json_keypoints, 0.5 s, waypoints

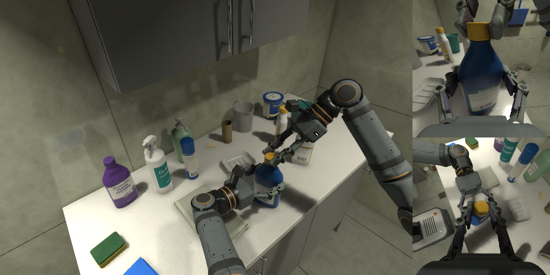R 607 -230 193, 32 65 -69, 90 -44 0, 32. L 609 -231 107, -7 -99 -10, -100 7 0, 81. Camera 306 169 631, 68 -43 -60, -58 -81 -8
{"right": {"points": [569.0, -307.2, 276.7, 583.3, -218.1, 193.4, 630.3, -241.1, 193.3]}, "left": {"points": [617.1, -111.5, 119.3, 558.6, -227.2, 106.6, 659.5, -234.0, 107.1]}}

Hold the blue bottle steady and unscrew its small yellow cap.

{"right": {"points": [594.1, -321.5, 270.5, 597.7, -229.4, 193.1, 617.5, -232.4, 193.0]}, "left": {"points": [616.5, -110.5, 118.0, 562.9, -226.7, 106.6, 654.7, -232.6, 106.6]}}
